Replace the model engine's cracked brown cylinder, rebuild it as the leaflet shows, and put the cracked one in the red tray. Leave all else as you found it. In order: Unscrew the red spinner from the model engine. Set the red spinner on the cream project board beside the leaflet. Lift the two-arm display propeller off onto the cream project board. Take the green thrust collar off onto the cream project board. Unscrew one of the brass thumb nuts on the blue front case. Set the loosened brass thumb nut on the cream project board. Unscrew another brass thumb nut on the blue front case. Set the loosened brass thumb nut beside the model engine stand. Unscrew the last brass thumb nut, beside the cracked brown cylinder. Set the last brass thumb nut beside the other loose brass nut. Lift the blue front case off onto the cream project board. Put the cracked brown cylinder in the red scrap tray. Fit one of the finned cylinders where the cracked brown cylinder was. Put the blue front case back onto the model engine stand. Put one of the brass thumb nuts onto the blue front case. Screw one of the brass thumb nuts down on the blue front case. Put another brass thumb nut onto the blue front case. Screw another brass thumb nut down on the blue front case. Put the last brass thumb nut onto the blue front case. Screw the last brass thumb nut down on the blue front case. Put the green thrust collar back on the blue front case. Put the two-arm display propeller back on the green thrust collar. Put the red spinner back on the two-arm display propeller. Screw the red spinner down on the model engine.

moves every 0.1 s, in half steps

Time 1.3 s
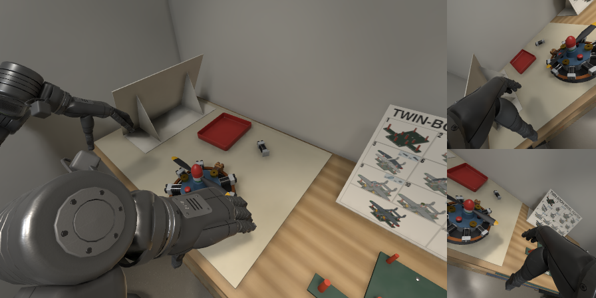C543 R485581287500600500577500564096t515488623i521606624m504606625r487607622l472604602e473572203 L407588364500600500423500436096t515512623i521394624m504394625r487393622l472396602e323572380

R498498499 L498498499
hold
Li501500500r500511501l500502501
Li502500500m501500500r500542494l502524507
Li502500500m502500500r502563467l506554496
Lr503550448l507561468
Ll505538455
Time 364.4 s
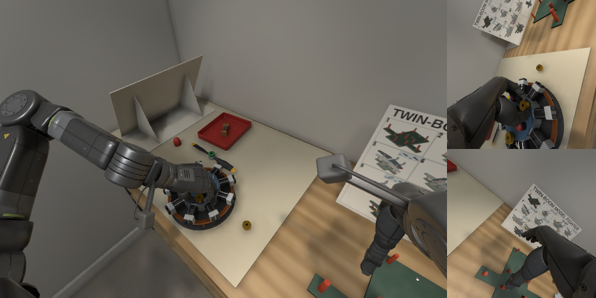C543 R551581286500600500566500575096t515488623i521606624m504606625r487607622l472604602e553572201 L471615328492597523404499470020t515471625i524436625m507436626r491460566l479461559e383556349

L504496501501424498500t500499500i499500500m500501500
L501498498500466500500t502492498i499502499m500502499r500499499l500500499
L497498498500512500500t503486496i499505499m499504498r500500497l500500497
L494498498500556500500t504484495i499506498m499506497l501500497e442526513
L494498498499586502500r500500497
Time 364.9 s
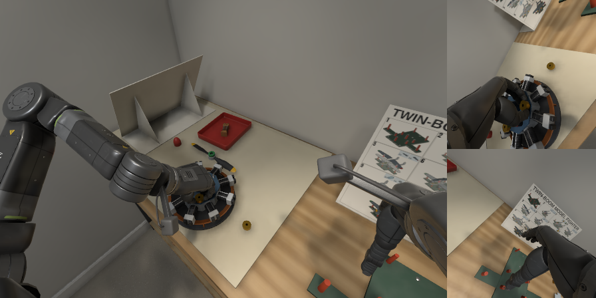C543 R551581285500600500566500575096t515488623i521606624m504606625r487607622l472604602e553572201 L471615328489597522410500456017t515469624i523437625m506438625r491460564l479461557e388554348

L497498498498598503500t502489497m500504498r500500497l501499498
L497498498496596505500t501490497l500500498e435542508
L497498498498590506500t500488496i499508498m500505498r500500497l500500498
L497496498499588507500t500486496l500500498
L497496498501590508500t501485496i499508498r499500497l500499498e502544514
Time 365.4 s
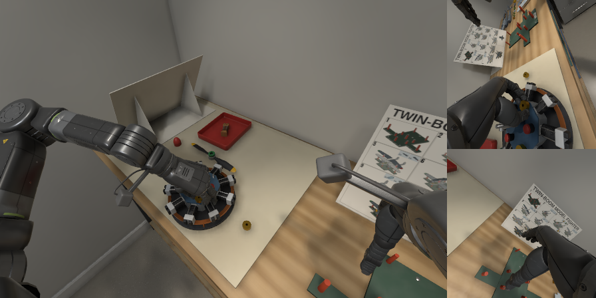C543 R551581286500600500566500575096t515488623i521606624m504606625r487607622l472604602e553572201 L471615328503597523406495535017t515470624i523437625m506439625r491460560l479460554e374564350

L496498499501594508500t501488497i500507498m500504499
L496498499502588507500t500494498i500503499m500502499r500500499
L497498498502574504500t500500499i499500500m500499500r501500501l500501501
L497498498502536501500t500501500i499499500
L498498499500488500500t500501500i500498500m500498500
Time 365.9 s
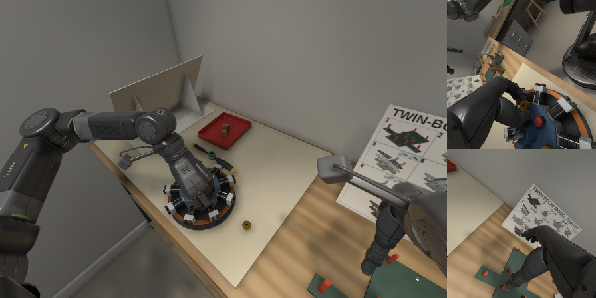C543 R552582286500600500566500575096t515488623i521606624m504606625r487607622l472604602e553572201 L471615328513597519446491583020t516472624i523436625m506438625r491460559l478461554e379572353

L500498497500446497500t500501500i500497500m500497500r500500501
L500498497499422494500t500502500i500497500m500496500
L500496497499412492500t500502500i500498500m500497500e474466487
L501496498499412492500t500502500m500498500l501500501
L501498498499412492500m500498500r499500503l500500503
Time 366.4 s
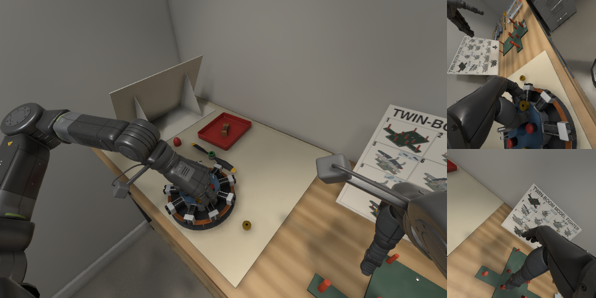C543 R551581285500600500566500575096t515488623i521606624m504606625r487607622l472604602e553572201 L471615328504597523410494542026t515474624i523433625m506434625r491460560l478461554e374566351

L502498497501412493500
L502498497502406494500t500494500i501504500m501504501r499499505l500500505
L504498498502400494500t500494500m501504501e579454491
L504498501504406495500i500504500m500504500
L503496500501422498500t499500500i500505500m500506500r500500501
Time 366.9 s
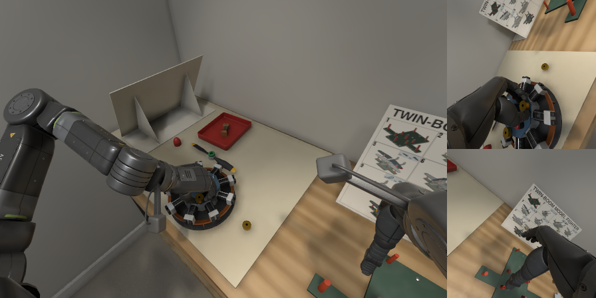C543 R551581286500600500566500575096t515488623i521606624m504606625r487607622l472604602e553572201 L472615328490597522410500457020t515471625i524436625m507436626r490460565l479461560e387557349

L500496500500448500500m500501500
L498498499500476500500t501494498i500501499m500501499l500500499
Lt502488497i499502499m500503498r500500498l500500498
Lt503483495i499504498m499507497r500500497l501500497
Li499506498r500500497
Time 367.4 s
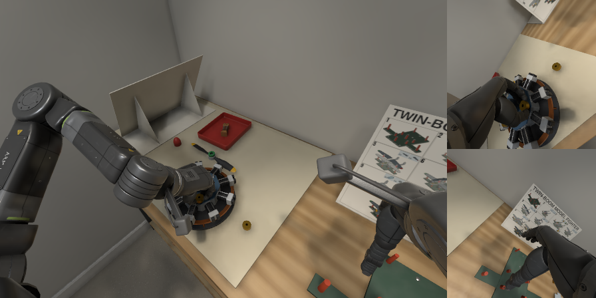C543 R551581285500600500566500575096t515488623i521606624m504606625r487607622l472604602e553572201 L472615328485597519422500437018t515469624i524437625m506437625r490460564l479461558e395554348

L500498500500502500500t502486496r500500497l501499497
L499498502500520500500m500507497r500500497e478502503
L497496500500544500500r500500497l500500498
L496496499499574502500r500500497l500500498
L494498498499594502500
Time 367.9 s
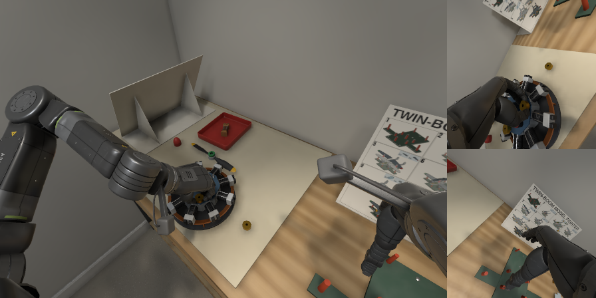C543 R551581285500600500566500575096t515488623i521606624m504606625r487607622l472604602e553572201 L472615328490597522408499462017t516469624i524438625m506438625r490460560l479460554e386557349

L494498498498598503500r500499497l500499498e419544510
L496498499496594505500
L497498500498590506500
L497498500499588507500t499486496r500499499l500499498
L497498500502590507500
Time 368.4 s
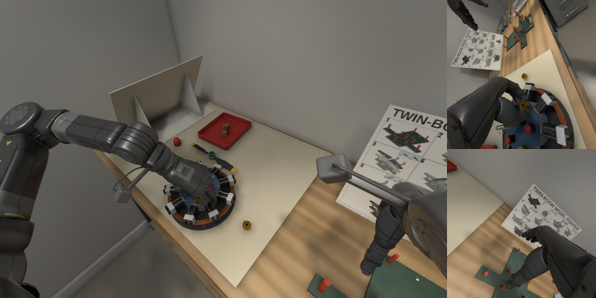C543 R551581286500600500566500575096t515488623i521606624m504606625r487607622l472604602e553572201 L471615328504597522409494541016t517469624i524438625m506438625r490459557l478459552e374567351

L497498500502590507500t499489497i499505499m500504498l500499499
L496498499503582505500t500496499i499502500m500502500l500500501e531520509
L497498498502564504500t500501500i500499500m500499500r500501501
L498498499502520501500t500501500m500499500
L500498497500474500500t499501500i500498500m500498500
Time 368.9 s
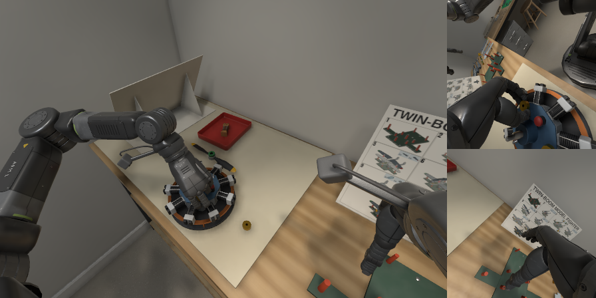C543 R552582286500600500566500575096t515488623i521606624m504606625r487607622l472604602e553573201 L471615328512597519445491583020t517471625i524437625m506437625r490459557l478458552e379572353

L500498497500438497500t499502500i500497500m500497500l500501500e473476492
L500498497499418494500t500503500i500497500m500497500
L500498497499410492500i500498500
L500498497499412492500t500501500m500498500r500500502l501501502
L503498500499414492500t499500500i500499500r500500504l501501504
